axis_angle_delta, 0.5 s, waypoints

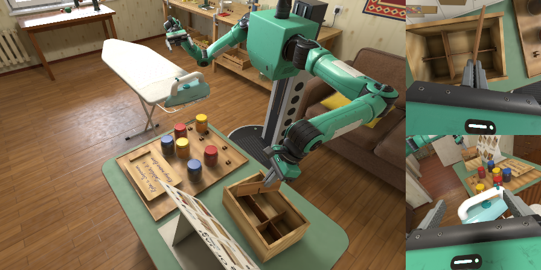R 557 -157 325, 4 96 -28, 99 -7 -10, 110. L 552 700 182, 34 -7 -94, -22 -98 0, 3. Base. Camera 916 1042 803, -28 -69 -67, -93 38 -1

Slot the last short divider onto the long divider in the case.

right position: 0.0 0.0 0.0; rotation: 0.73 -0.69 -0.02 0.1
left position: 0.0 -0.8 -6.5; rotation: -0.02 0.00 1.00 18.0; gripper: 0.0
base: 0.0 0.0 0.0
